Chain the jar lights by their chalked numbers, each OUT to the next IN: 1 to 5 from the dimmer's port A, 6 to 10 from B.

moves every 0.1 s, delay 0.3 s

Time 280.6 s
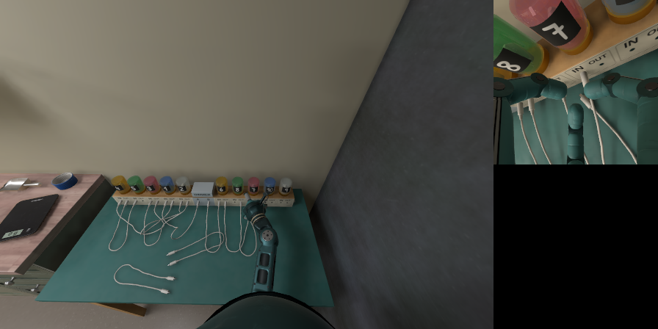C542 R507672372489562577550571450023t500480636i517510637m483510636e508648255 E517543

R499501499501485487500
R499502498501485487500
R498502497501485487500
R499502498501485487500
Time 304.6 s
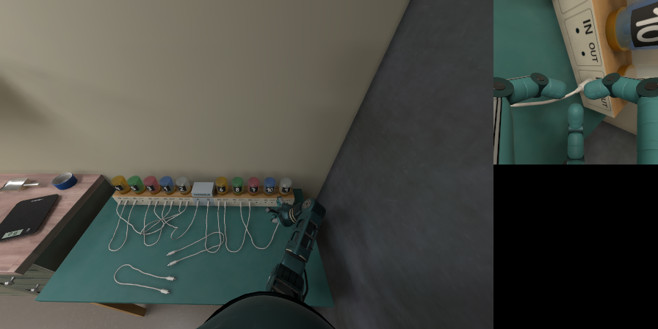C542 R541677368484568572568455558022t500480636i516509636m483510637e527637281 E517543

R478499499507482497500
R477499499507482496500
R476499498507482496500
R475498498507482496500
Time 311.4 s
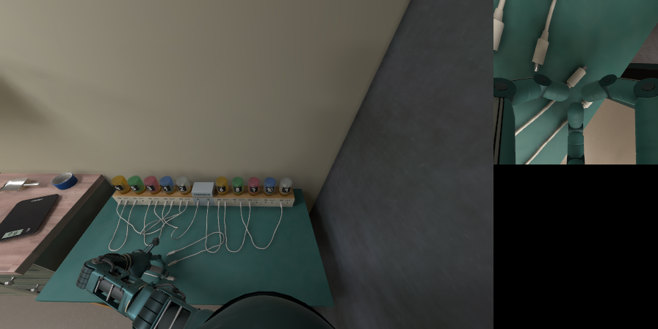C542 R422690300557581487521470407015t500483635i513508635m486508635e453628266 E517543

R500508500
R500505500
R501504500m497502502
Rt500505501i496498500m502499502
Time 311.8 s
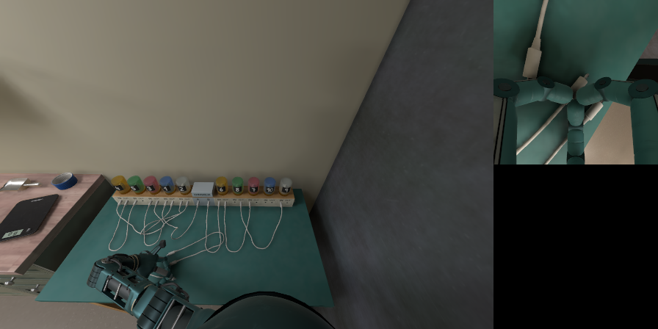C542 R424695300557581486518471406011t500485635i512507635m489507635e453627266 E517543

hold
Ri496498500m503498501
Rt500499500i496498500m499501501
Rt500499499i498499500
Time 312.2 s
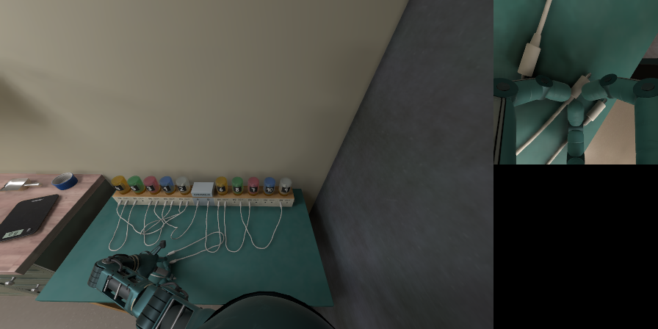C542 R423695300557581486518471406010t500487636i512507636m489506636e453627267 E517543

Rt500506496i493496495m507496495
R502501500t500505498i496498497m505497497
R501496500
R501490500t500504497i498499499m506497496
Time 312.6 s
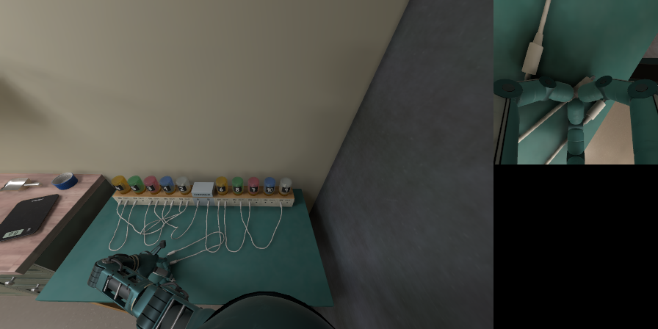C542 R423695300557581485518470406007t500488636i510506636m490506636e453627267 E517543

R501484500t500505497i497499499m507496496
R501480500i497498499m507496495
R501476500t500506496i497498498m508495494
R500480500t500507496i496498498m509495494
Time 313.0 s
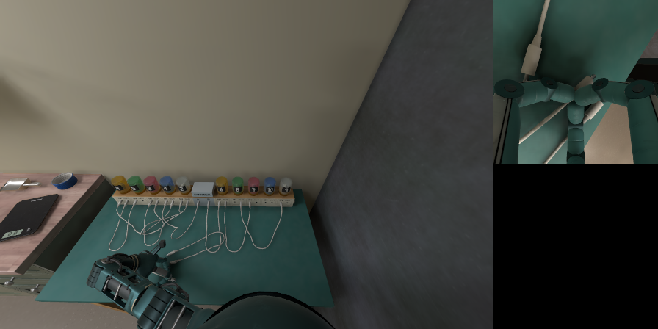C542 R424692299557581486518471406003t500490636i506504633m490506636e455628266 E517543

R500490500t500507495i495497497m510495493
hold
Rt500509494i494496496m511494491
hold
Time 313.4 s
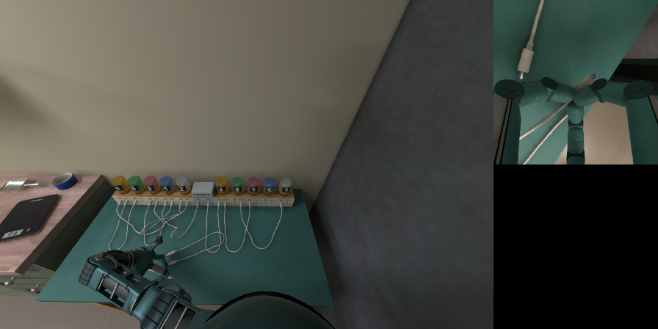C542 R424684300557581486518471406002t500490637i506503633m491505637e455629266 E517543

Rt500510493i493496494m512493490
Ri492495494m513492490
Rt500511492i491495493m514492489
hold
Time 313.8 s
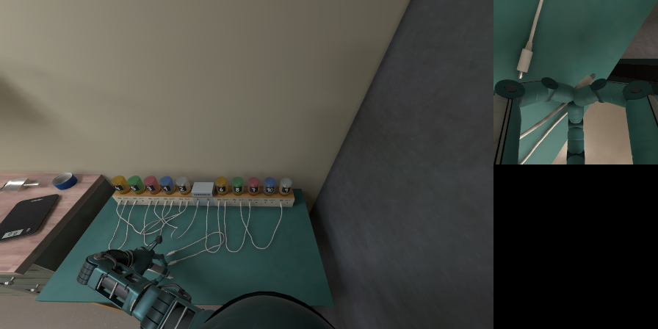C542 R424684300557581486518471406001t500490637i505503634m491505637e455629266 E517543

Rt500512491i490494492m515491487
hold
Rt500513490i489494490m516491485
Rt500514490i488493490m517490485
